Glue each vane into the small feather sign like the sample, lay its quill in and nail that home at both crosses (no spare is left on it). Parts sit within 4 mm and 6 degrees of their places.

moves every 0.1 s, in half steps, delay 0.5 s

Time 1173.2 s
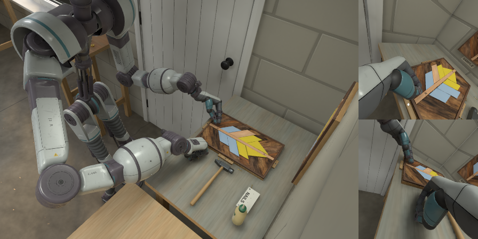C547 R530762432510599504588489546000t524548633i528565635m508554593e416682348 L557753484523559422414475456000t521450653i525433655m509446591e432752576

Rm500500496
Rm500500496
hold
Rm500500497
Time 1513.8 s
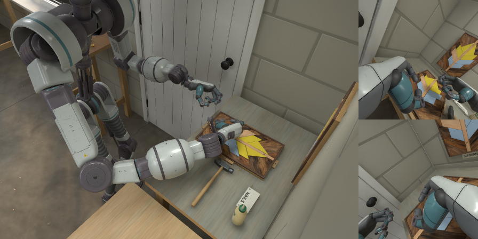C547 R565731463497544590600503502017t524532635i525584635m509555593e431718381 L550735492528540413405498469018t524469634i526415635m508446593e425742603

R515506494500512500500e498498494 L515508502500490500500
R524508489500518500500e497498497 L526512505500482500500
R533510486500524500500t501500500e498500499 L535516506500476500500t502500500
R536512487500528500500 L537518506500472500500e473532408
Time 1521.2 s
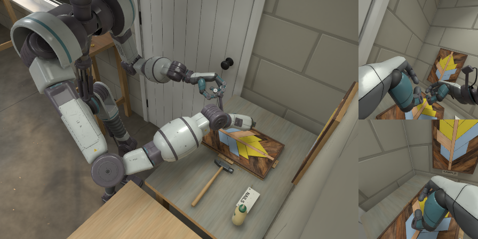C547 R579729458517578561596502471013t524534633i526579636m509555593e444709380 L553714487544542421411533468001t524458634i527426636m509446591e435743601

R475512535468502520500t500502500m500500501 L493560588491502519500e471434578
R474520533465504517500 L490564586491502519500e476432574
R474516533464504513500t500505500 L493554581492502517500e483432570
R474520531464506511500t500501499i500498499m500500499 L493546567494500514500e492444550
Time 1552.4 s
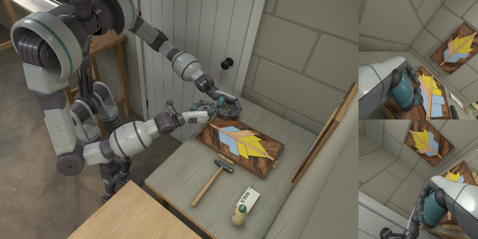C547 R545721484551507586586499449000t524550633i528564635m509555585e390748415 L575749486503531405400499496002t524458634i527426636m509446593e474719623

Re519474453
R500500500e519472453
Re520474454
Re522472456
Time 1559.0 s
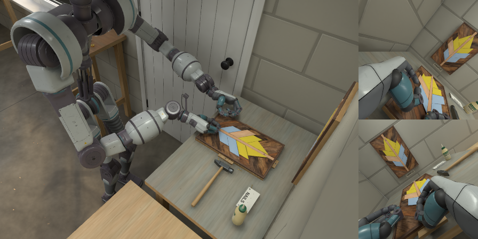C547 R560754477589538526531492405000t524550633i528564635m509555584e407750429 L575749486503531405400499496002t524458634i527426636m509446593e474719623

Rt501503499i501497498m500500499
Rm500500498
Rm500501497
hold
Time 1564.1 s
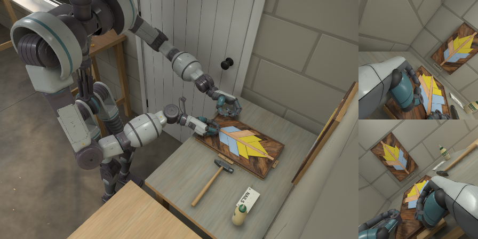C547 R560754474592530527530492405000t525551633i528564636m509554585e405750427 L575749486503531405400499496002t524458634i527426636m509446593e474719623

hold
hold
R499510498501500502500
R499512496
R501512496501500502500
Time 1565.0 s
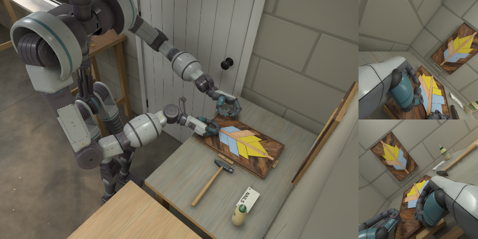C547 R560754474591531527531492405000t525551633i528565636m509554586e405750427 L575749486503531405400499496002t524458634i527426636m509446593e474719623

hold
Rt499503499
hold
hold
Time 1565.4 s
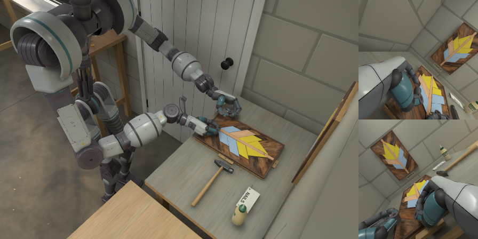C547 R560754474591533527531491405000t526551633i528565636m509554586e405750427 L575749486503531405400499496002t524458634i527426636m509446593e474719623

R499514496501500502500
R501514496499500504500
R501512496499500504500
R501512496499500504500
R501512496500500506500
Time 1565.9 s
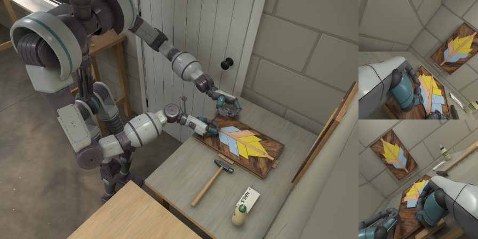C547 R560754474590533527531491405000t526551633i528565636m509554586e405750427 L575749486503531405400499496002t524458634i527426636m509446593e474719623

R501512496500500506500
Re502498493
hold
hold
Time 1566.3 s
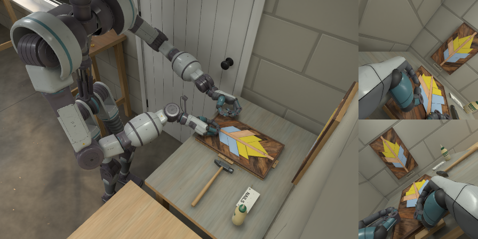C547 R560755474589537526532492405000t526551633i528565636m509554586e406750427 L575749486503531405400499496002t524458634i527426636m509446593e474719623

R499510498
R501508498
R501506498m500500499
R501504498
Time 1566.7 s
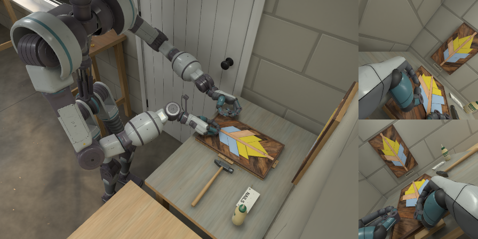C547 R560755474588540526532492405000t526551633i528565636m509554586e407750427 L575749486503531405400499496002t524458634i527426636m509446593e474719623

Rm500500498
hold
Rm500501498
hold
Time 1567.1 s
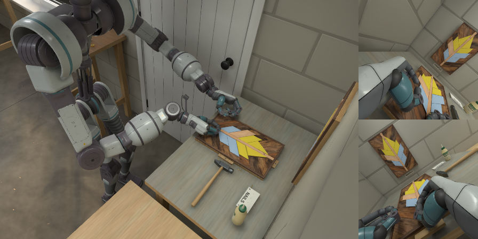C547 R560755474588540526532492405000t526551633i528565636m509554586e407750427 L575749486503531405400499496002t524458634i527426636m509446593e474719623

Rm500500498
R499504498
hold
R499504496m500500499
hold
R497504497
hold
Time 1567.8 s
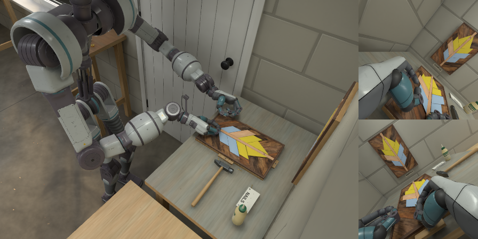C547 R560755474588540526532492405000t526551633i528565636m509555582e407750427 L575749486503531405400499496002t524458634i527426636m509446593e474719623

R499504496
hold
hold
hold
R499502498 L510480493502496499500
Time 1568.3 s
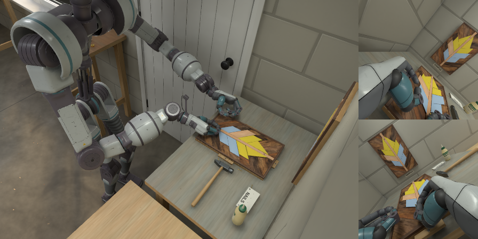C547 R560755474588540526532492405000t526551633i528565636m509555581e406750426 L575749486503531405400499496002t524458634i527426636m509446593e474719623

R499500498 L523456485502492499500
R500500500 L526436469504488501500
R502500499t499502499 L521432458504486501500
R502498501t499501499i501498498m500500501 L515440460504488501500e502536449
Rm500500502 L510460472502490501500e505524461
Rm500500503 L506480486
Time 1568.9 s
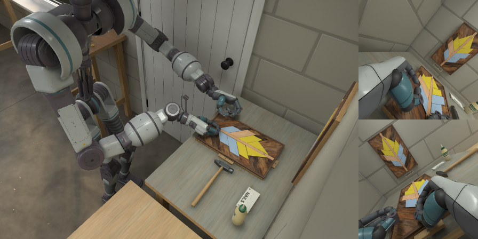C547 R560754474588540526532492405000t526551633i528565636m509555581e406750426 L577746485505531405400500494002t524458634i527426636m509446593e474720621

R501502502 L501496496500498500500
hold
Rm500500501
hold
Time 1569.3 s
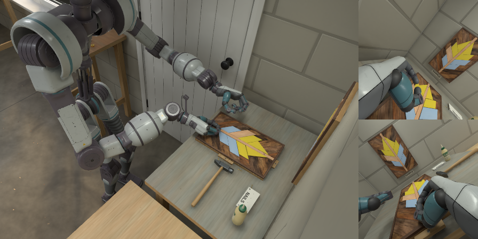C547 R560754474588540526532492405000t525551633i528565636m509555582e407750426 L581733478513534407401499486002t524458634i527426636m509446593e476727611

hold
hold
L500502500
hold
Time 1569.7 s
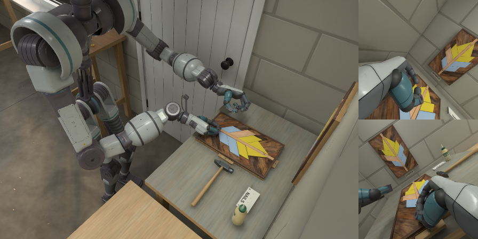C547 R560754474588540526532492405000t525551633i528565635m509555585e407750427 L582731477514534407401499484002t524458634i527426636m509446593e476727610

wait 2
Lt500501501i500498502m500500501
Lt501510510i499487512m499499514
Lt500529519i500467519m498487538
Lt498545517i502454514m499452555
Lt500542507i507462504m501429543
Lt498525500i507480499m502449520
Ri500498499 Lt498511498i505493499m502472502
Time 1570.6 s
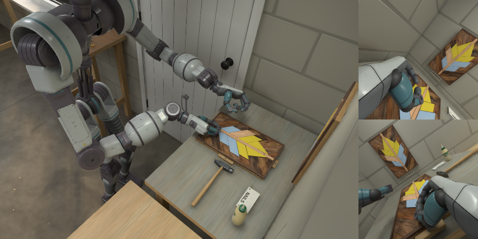C547 R560754474588540526532492405000t525551633i528565635m509555585e407750427 L582731477514534407401499484004t524459635i527424638m509446594e475728610

Rt499500499 Lm501488500
Ri500499499
Rt499500500 L503494495t500497501i500504501m500505500
L511472482502496499500t500494502i500508501m500511500
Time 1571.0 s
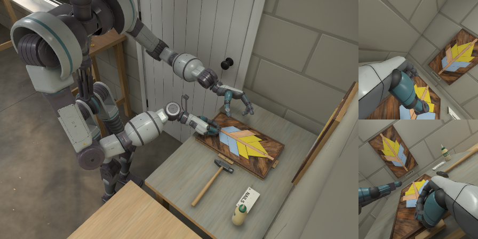C547 R560754474588540526532492405000t525551633i528565635m509555585e407750427 L582731477514534407401499484105t523507654i530374655m508389654e475728610

L518450470504494501500t500491501i500510500m500511499
Rt500501500i500498499 L518446468506492500500t500490501i500510500m500509500
L515458475504494501500t500490500i500509500m500509500
L508478485t500490499i500510500m500510500
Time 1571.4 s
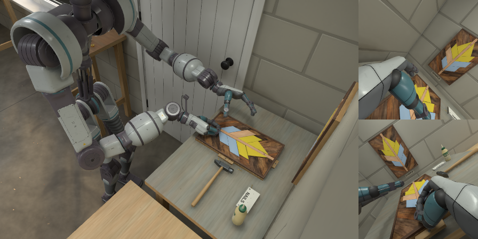C547 R560754474588540526532492405000t525550632i528565635m509555585e407750427 L582731477514534407401499484119t521513652i534371654m509371655e476728610

Lt500491500i500510500m500511500
Rt500502500 Lt500491500i500510500m500511500
Ri500497499 Lt500490500i500510500m500511500
Rm500500499 Lt500490500i500511500m500510500
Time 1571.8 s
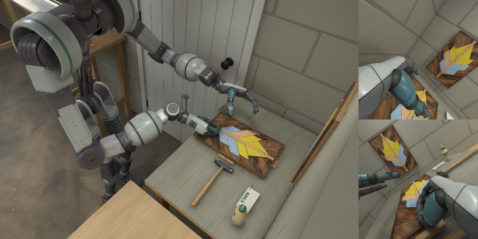C547 R560754474588540526532492405000t524550632i528565635m509555585e407750427 L585722471518537409402499480097t521502654i533384655m509385654e481730602

Rt500502499i501496498m500500498 Lt500491500i500511500m500510500
Rm500500497 Lt500491500i500511500m500505500
L499500496502500499500t500490500i500505500m500505500
Rt500503499m500500498 L497500488t500500499m500502500
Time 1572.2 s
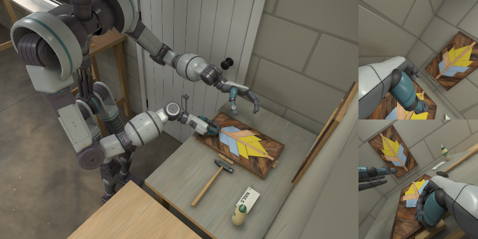C547 R560754474588540526532492405000t524551633i528565635m509555585e407750427 L586720470519537409402499479072t521490654i533397655m509399655e482730601

L494498481502502501500t501489498i500507499m500509498e513496494
Rt500502499i500498498 L492498473502506501500t500499500i500502500m500502500
Ri500497498m500500501 L492496465502506501500t500497500
L489500455504508501500t500495500i500502500m500501500
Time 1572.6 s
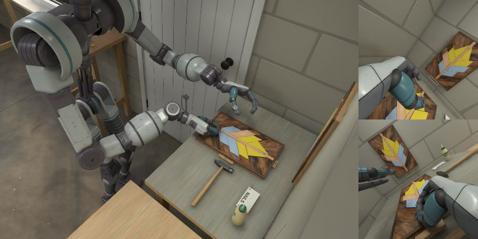C547 R560754474588540526532492405000t525550633i528565636m509555582e407750427 L586720470519537409402499479048t521478654i533411655m509409654e482730601

Rm500500502 L485496448504510501500t501483497i499508498m500508498e531494476
Rm500500501 L481494443506510500500t500500501i500499500m500499500e534492475
Rt501503499 L477494438506510500500t499505501e537490470
Rm500500499 L474494433508514500500
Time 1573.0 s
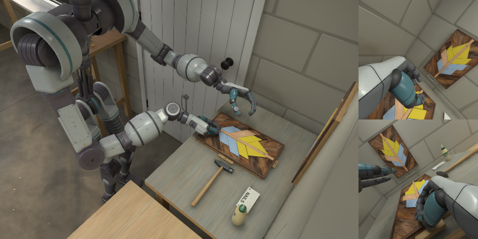C547 R560754474588540526532492405000t524551633i528565636m509555581e407750427 L585720465516539409402499482037t522472653i533415655m509415654e485729599

Rm500500498 L473492429510516499500
R500502500t500502499m500500499 L470494426512516498500e546484459
Ri500498499m500500501 L465492423512516498500e551478460
Rm500500502 L461490424514516498500e552474457
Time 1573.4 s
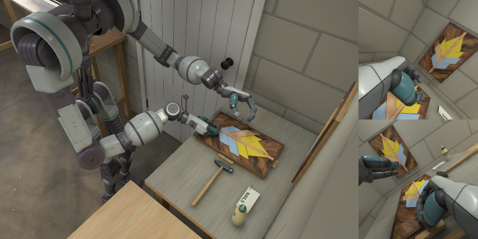C547 R560754474588540526532492405000t524551633i528565636m509555583e407750427 L581720454510542410401499488028t522465653i533417654m509417654e492728593

Ri500497498 L459492425516518497500e553470455
L457494425517520495500e555466454
Ri501496498m500500499 L456494428517520495500e555464454
Rt500503499 L453494433519520494500e555460452
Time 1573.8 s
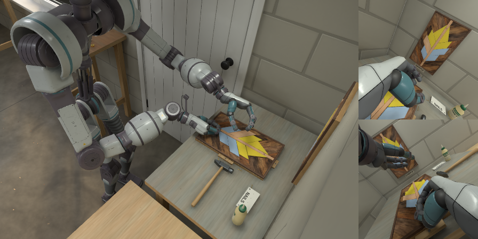C547 R560754474588540526532492405000t524551633i528565636m509555581e407750427 L574718438501549413400501500036t521470653i533414655m509413654e502725584

Rm500500498 L454496436521520492500e553454453
L454498443522520489500e553450453
L458500450524518489500e551448454
Rt500502499i500497498 L460504456524518489500e549446454
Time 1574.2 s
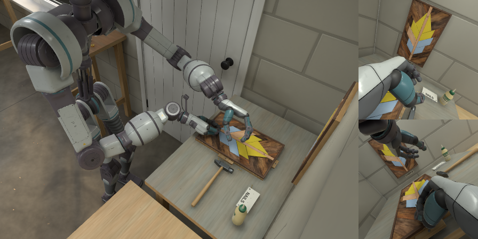C547 R560754474588540526532492405000t524551633i528565636m509555583e407750427 L565717422491559420401503513036t521470653i533414655m509413654e513718574

L464502463524518489500e547442455
L468506470526516488500e544440458
Rt500503499 L472506475525514486500e542438458
L478506482525514486500e539436461
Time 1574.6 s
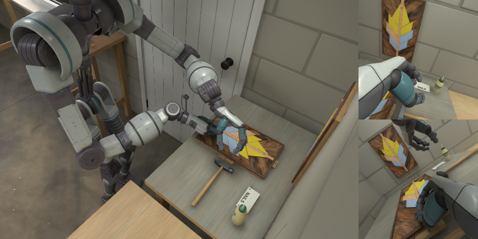C547 R560754474588540526532492405000t525551633i528565636m509555581e407750427 L555717409485571432404506528036t521470653i533414655m509413654e524709563

L484508488525514486500e535438464
Ri501496498 L489506493525512486500e532438466
L493508498525510486500e528440467
L498506501523510485500e524440470
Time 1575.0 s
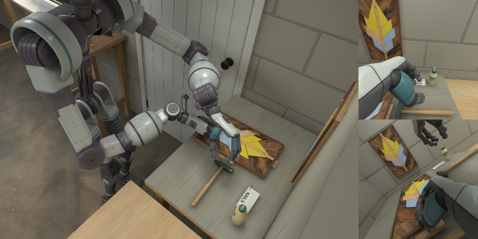C547 R560754474588540526532493405000t524551633i528565636m509555581e407750427 L547719402484584448409508540036t521470653i533414655m509413654e533696554

L501506504521508485500e522444475
L506504507519506488500e518448476
L507502508519506488500e517452478
L509500508517504489500e513454481
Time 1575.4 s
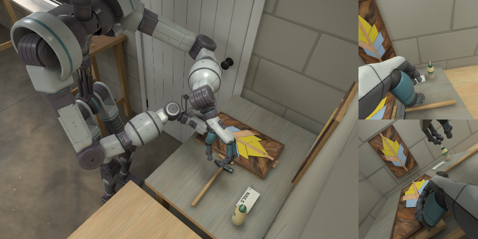C547 R560754474588540526532493405000t524551633i528565636m509555581e407750427 L544721400489593465414509550036t521470653i533414655m509413654e540683547

L509502508516504491500e509460483
L509500508512502492500e509466487
L507502508510502493500e507472489
Ri500497498 L507500508509502495500e506478492
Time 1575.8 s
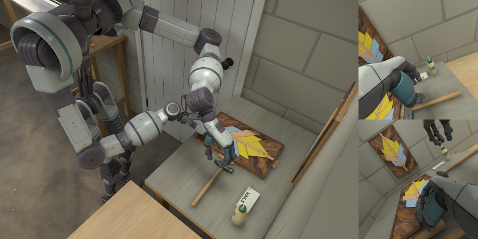C547 R560754474588540526532493405000t525551633i528565636m509555581e407750427 L545723402498598480418510556036t521470653i533414655m509413654e544672542

L508498506507502496500e503482495
L505500503e501490496
L502500501502500499500
hold
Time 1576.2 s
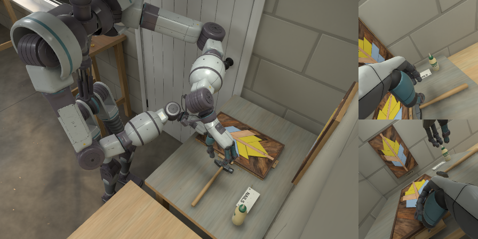C547 R560754474588540526532493405000t525551633i528565636m509555581e407750427 L547723404504599490420509559036t521470653i533414655m509413654e546665539

L500500500
hold
hold
hold
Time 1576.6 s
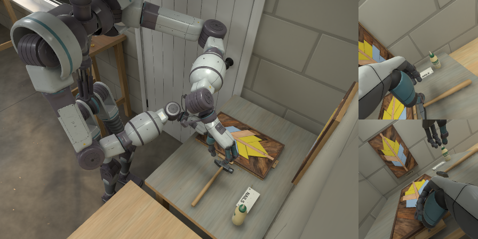C547 R560754474588540526532493405000t524551633i528565636m509555581e407750427 L548723405507600495421509561036t521470653i533414655m509413654e547662538

hold
hold
L500498500
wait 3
L502532501
L502564501500498500500
L501592502e489546497
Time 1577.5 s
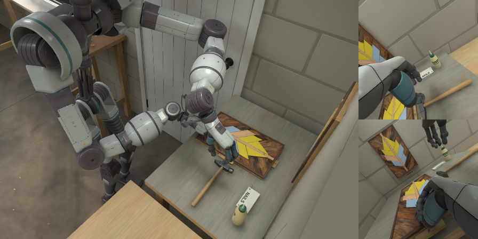C547 R560754474588540526532493405000t524551633i528565636m509555581e407750427 L548723405507600495421508561036t521470653i533414655m509413654e547662538

L500594500e486544496
L500584500e487542498
L500560500499498498500e489532497
L501532502
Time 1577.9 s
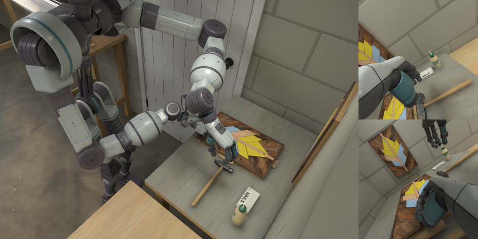C547 R560754474588540526532493405000t524551633i528565636m509555581e407750427 L548727406507600495421508561036t521470653i533414655m509413654e546666538

hold
hold
hold
L499518498
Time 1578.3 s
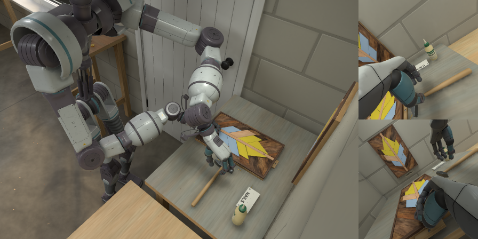C547 R560754474588540526532493405000t524551633i528565636m509555581e407750427 L548745406507600495420508560036t521470653i533414655m509413654e543674537

L499536498499500502500
L499540498
L500530500
L500524500e498508499
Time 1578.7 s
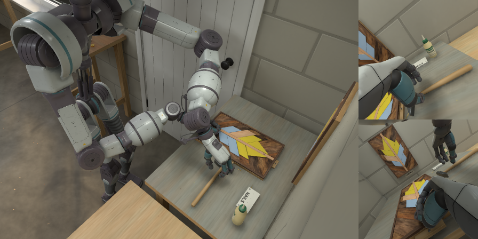C547 R560754474588540526532493405000t524551633i528565636m509555581e407750427 L548748406507600495420509559036t521470653i533414655m509413654e543675537

L500520500
L500510500
L500504500500502500500
Lt500498500i500502500m500501500
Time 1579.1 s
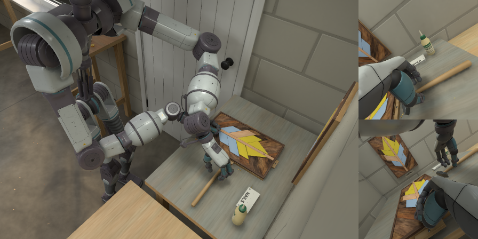C547 R560754474588540526532493405000t524551633i528565636m509555581e407750427 L548755405506600495420508559036t521470653i533414655m509413654e541680537

Lt500495500i500505500m500504500
Li500505500
Lt501495500i500505500m500504500
Lt501495500i500505500m500504500
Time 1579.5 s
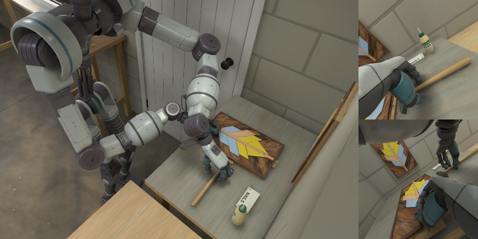C547 R560754474588540526532493405000t524551633i528565636m509555581e407750427 L548757405506600495420508560036t521470653i533414655m509413654e541680537

Li500505500m500504500
L502504499t500495500i500505500m500504500
Lt500495500i500505500m500504500
Lt500495500i500501500m500504500
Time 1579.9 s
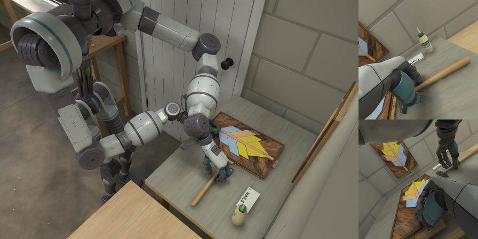C547 R560754474588540526532493405000t524551633i528565636m509555581e407750427 L547757406506600495420508560028t521467653i533419655m509417654e541680537

Lt500494500m500504501
Lt500494499m500504500
Lt500494500i500499500m500502500
Lt500495500m500500499
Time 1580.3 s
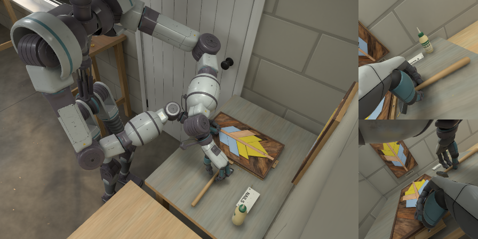C547 R560754474588540526532493405000t524551633i528565636m509555581e407750427 L547757405506600495420508560019t521463653i534424655m509423654e541680537

Lt501494498i500504499m500504498
Lt502481492i498511496m499511495
Lt504469486i497517494m499517492
Lt504466485i497517494m498518492
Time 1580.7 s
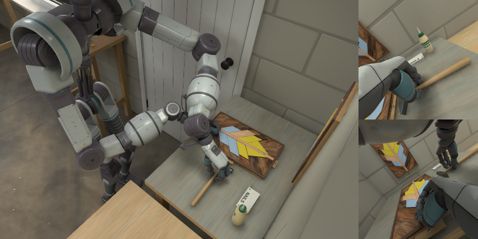C547 R560754474588540526532493405000t524551633i528565636m509555581e407750427 L547757405506600495420508560012t521457653i534424655m509426655e541680537

hold
hold
hold
L500482500m500516492
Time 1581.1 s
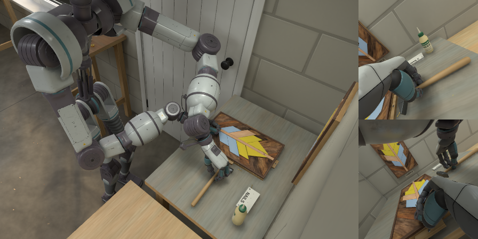C547 R560754474588540526532493405000t524551633i528565636m509555581e407750427 L548758405506600495420508560007t521455652i533427654m509427654e541680537

L500464500
L502448499e511472501
L500444500e511468501
L500444500e511470501
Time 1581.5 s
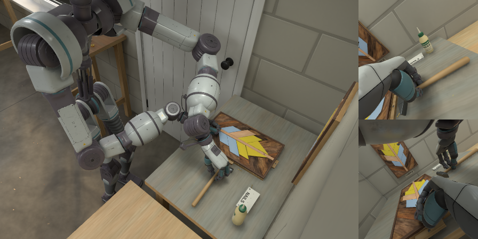C547 R560754474588540526532493405000t524551633i528565636m509555581e407750427 L548758405506600495420508560007t521455653i533427654m507428654e541680537

L500446500e508472500
L498456501e508478500
L500462500e506480498
L500480500
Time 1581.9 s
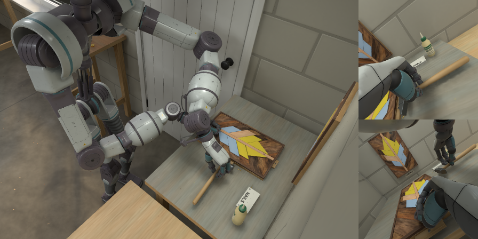C547 R560754474588540526532492405000t524551633i528565636m509555581e407750427 L548748406506600494420508560007t521455653i533427654m508428654e543676538

L499490498
hold
Rt500502499m500500501
hold
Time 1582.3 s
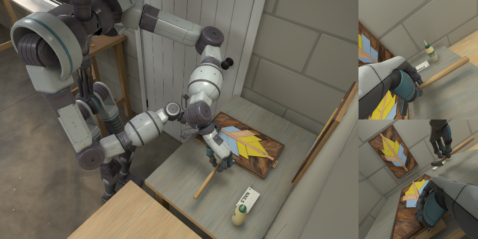C547 R560754474588540526532492405000t524551633i528565636m509555581e407750427 L548739406506600495420508560007t521455653i533427654m508428654e545671538

L500498500500498500500
Rt500503498 L498498501502496501500
Rm500500499 L496498499503494503500
L493496498503492503500
Ri501496498 L491494498504488505500e495514483
